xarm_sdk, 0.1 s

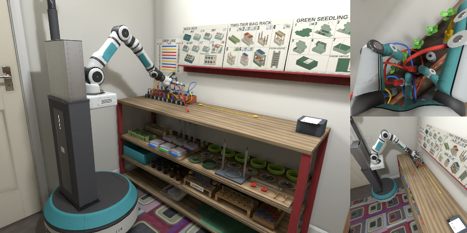R 805 -20 895, 81 -22 -54, -52 14 -84, 48, tips 0 -32 133, 113 -36 129, 19 25 133, -20 26 133, -111 -36 131. Base. Camera -623 -1312 1173, 71 65 -27, 68 -74 2
arm.set_servo_cartesian([804.7, -20.0, 894.7, -122.9, 0.0, -105.3])
arm.set_gripper_position(258)
arm.move_thumb(0.0, -31.7, 132.8)
arm.move_index(113.1, -36.4, 128.6)
arm.move_middle(18.6, 25.1, 132.6)
arm.move_ring(-19.9, 26.4, 133.4)
arm.move_little(-110.5, -35.7, 131.4)
base.move(0.0, 0.0, 0.0)

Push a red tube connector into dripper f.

arm.set_servo_cartesian([804.5, -20.4, 894.8, -122.9, -0.1, -105.3])
arm.set_gripper_position(243)
arm.move_thumb(0.0, -31.6, 132.8)
arm.move_index(113.0, -36.2, 128.7)
arm.move_middle(18.8, 25.3, 132.6)
arm.move_ring(-17.0, 23.2, 131.6)
arm.move_little(-114.5, -37.7, 126.4)
base.move(0.0, -0.1, 0.0)
